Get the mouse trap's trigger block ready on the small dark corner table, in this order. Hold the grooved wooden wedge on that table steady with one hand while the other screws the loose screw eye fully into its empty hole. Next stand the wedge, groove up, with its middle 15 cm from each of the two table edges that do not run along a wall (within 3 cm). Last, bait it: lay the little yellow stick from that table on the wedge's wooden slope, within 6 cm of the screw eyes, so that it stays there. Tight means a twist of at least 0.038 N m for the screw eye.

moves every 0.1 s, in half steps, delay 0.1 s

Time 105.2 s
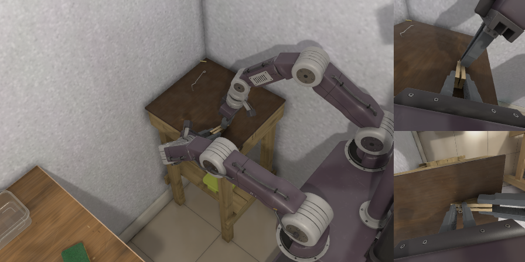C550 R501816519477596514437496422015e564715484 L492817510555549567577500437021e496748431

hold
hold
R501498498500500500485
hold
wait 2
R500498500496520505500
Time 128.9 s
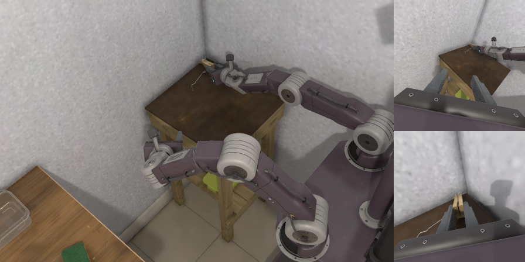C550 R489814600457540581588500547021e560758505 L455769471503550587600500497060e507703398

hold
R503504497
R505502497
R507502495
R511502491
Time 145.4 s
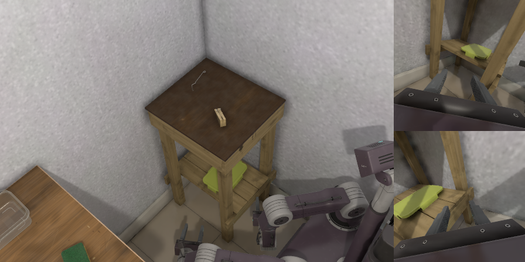C550 R541933506503535594600500497059e544846443 L462936475516531594599500483060e481859404

R459478550496470499506
R450478557494464500500
R446482562494462500503
R445488563494466500500
R443494562497468500500
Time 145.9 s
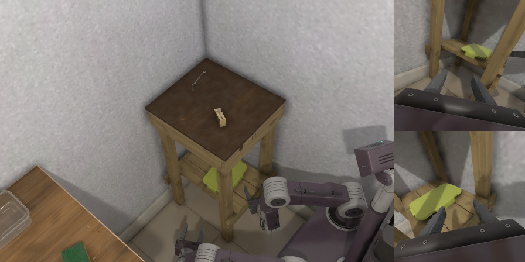C550 R530929519478539589597500524068e544839456 L462936475516531594599500483060e481859404

R442500561497470500500
R440502562497470500505
R442504563497470500500
R443504562498472499500
R447510557500474500500
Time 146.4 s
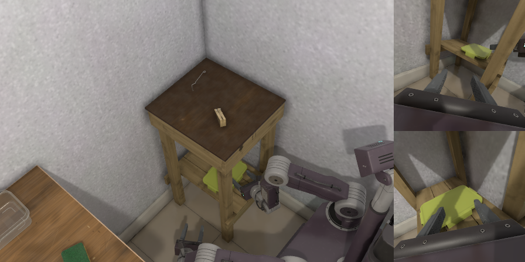C550 R514929536457542580588500547073e548837478 L462936475516531594599500483060e481859404

R454516550499478502500
R466522539499484502500
R476524527500490500500
R486520517
R492512509500498500500
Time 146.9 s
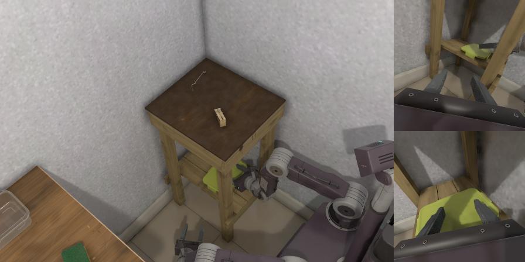C550 R505935546446542573580500559073e552842490 L462936475516531594599500483060e481859404

R496504505
hold
R500500500
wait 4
R500498500
hold
hold
hold
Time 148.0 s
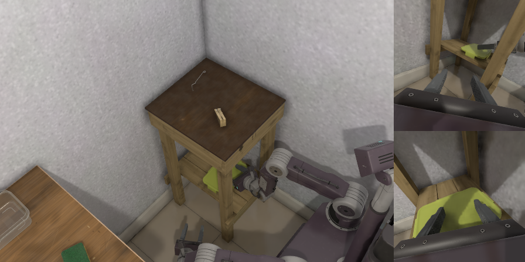C550 R504936547446542572580500560073e552844491 L462936475516531594599500483060e481859404

R500500500
R500502500
R501504498
hold
R500502500
R500502500
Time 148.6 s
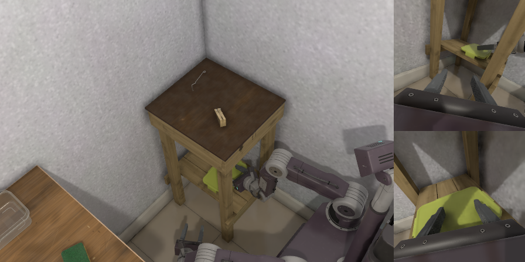C550 R504937547446542573580500560073e552845491 L462936475516531594599500483060e481859404

R500502500
R503504497
R505504494500502500500
R511502491500506500500
R516502485498512499500
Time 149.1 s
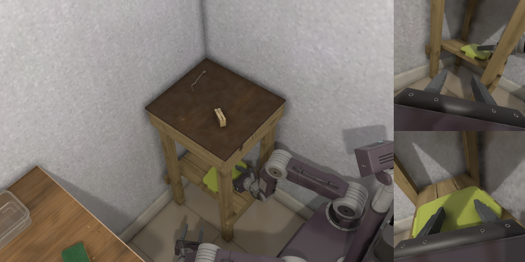C550 R504937547446542573581500559073e552846491 L462936475516531594599500483060e481859404

R520502480498514499500
R521502479498516499500
R524502479500516500500
R523502477500518500500
R523502477498518499500
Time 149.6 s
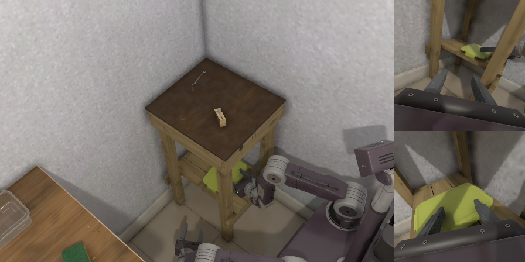C550 R509937541456542579587500549073e548846484 L462936475516531594599500483060e481859404

R523502477498518499500
R525502477498516499500
R525502477500516500500
R524502479500518500500
R523502477498518499500
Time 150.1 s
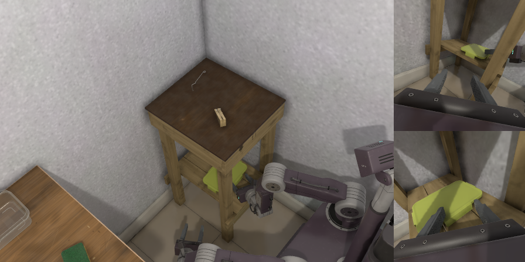C550 R514937535468542585594501535073e545846476 L462936475516531594599500483060e481859404

R524502476498518499500
R525502477498518499500
R523500480500516497500
R520500480500514497500
R516502485500512500500
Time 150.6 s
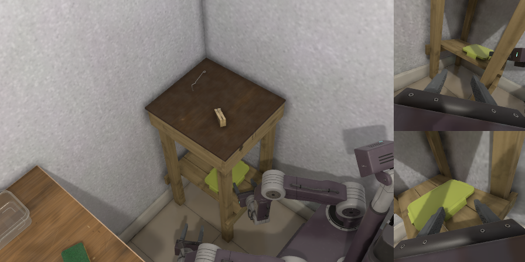C550 R520937529482542589598500520073e543846467 L462936475516531594599500483060e481859404

R512502489500508500500
R508502494498504499500
R504500498498502499500
hold
hold
R500494503498496499497
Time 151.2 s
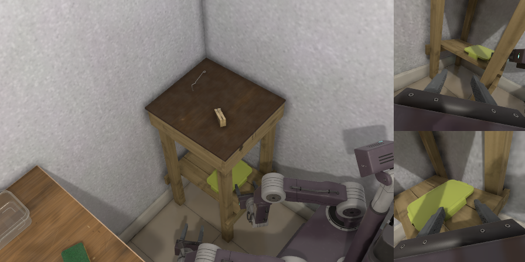C550 R522937527485542589599501516073e543846465 L462936475516531594599500483060e481859404

R498488509495490496500
R492476515491482495492
R484470521488476495500
R467476535488476495500
R451488550488478495500
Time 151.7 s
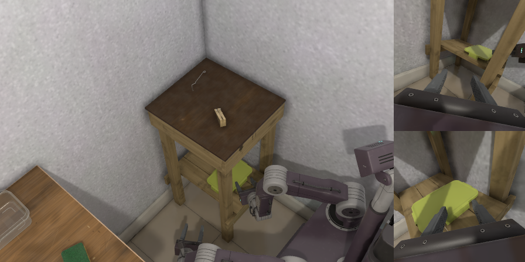C550 R520934530477548585596499527062e546838470 L462936475516530594599500483060e481859404

R439494558490480496500
R437498559490480496500
R437498559490480496500
R439498558491480498500
R439498558491482498500
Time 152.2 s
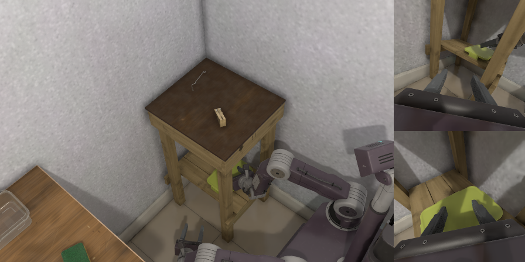C550 R505932545465557574590498544062e552835484 L462936475516531594599500483060e481859404

R437500557490482496500
R437502557490480496500
R444508552491482498500
R460522537496488499500
R479534518
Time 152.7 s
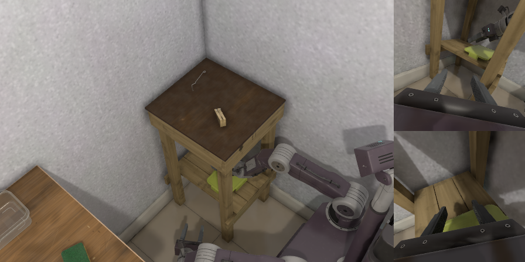C550 R489934561455564562581499559062e555844495 L462936475516531594599500483060e481859404

R489534506499498502500
R496522502
R504510498
R510502495502502501500
R519498490500504500500
